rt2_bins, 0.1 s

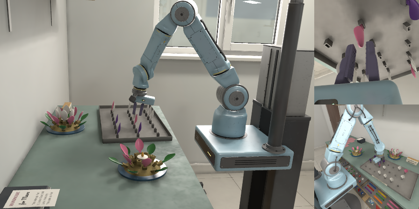R 466 -151 83, 16 -4 -99, 97 -17 16, 19. Base. Camera 580 1236 508, -15 -95 -27, -99 14 4

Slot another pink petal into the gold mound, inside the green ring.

0 128 128 124 128 128 128 188 128 128 128
